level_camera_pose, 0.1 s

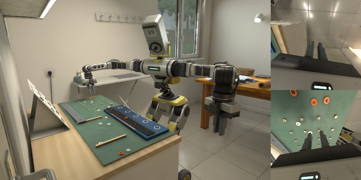R -388 362 1383, 16 97 -16, 71 0 70, 27. L 302 314 564, 0 100 0, 42 0 -91, 14. Base. Camera 1245, -1 25 97, 100 4 0
R403590596516597484571500570027 L575578391500600500542500409014 B500500500

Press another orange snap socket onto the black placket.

R396591606516597484571500570027
